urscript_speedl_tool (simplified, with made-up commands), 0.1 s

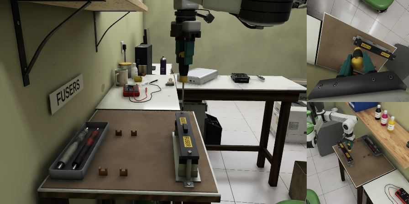R 102 125 843, 0 100 0, 54 0 -84, 31. Base. Camera 398, 0 31 95, 100 0 0

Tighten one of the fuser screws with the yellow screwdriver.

speedl(in_tool([0.000, 0.000, 0.000, 0.00, 0.00, 0.00]), a=5)
rq_move(197)
set_base([0.000, 0.000, 0.00])
